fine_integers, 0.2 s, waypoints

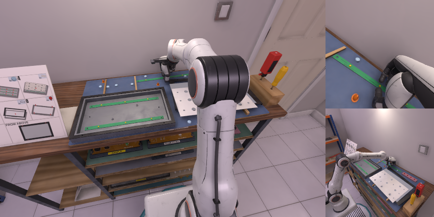R 787 -27 9, 7 0 -100, 100 3 7, 7, tips 24 46 155, 25 87 157, 9 62 105, -14 57 94, -30 55 85. Base. Head -11 46. Camera 21 140 538, 68 -14 -72, -20 -98 0
78674,-2682,852,21575,22204,752,702,2446,4600,15472,2522,8673,15673,894,6191,10487,-1383,5693,9386,-3000,5525,8450,0,0,0,-2000,8007

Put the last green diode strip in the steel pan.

78714,-2684,733,21574,22198,751,195,2445,4935,15468,2567,8185,15672,888,6210,10479,-1389,5704,9382,-2970,5514,8456,-3,-4,0,-1993,8001
